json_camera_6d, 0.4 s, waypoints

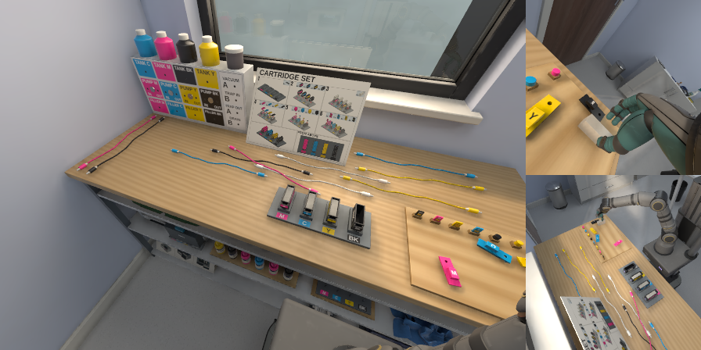R 685 258 414, -1 70 72, 91 30 -28, 30, tips 13 18 105, 20 61 105, 5 61 106. Base. Camera 552, 0 -70 -72
{"arm": {"position": [0.685, 0.258, 0.414], "rotation": [0.406, -0.651, 0.641, 0.914, 0.297, -0.278], "gripper": 0.030, "thumb": [0.013, 0.018, 0.105], "index": [0.020, 0.061, 0.105], "middle": [0.005, 0.061, 0.106]}, "base": [0.000, 0.000, 0.000]}

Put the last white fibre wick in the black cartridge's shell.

{"arm": {"position": [0.693, 0.268, 0.421], "rotation": [0.415, -0.653, 0.634, 0.910, 0.298, -0.288], "gripper": 0.031, "thumb": [0.013, 0.018, 0.105], "index": [0.020, 0.061, 0.105], "middle": [0.005, 0.061, 0.106]}, "base": [0.000, 0.000, 0.000]}
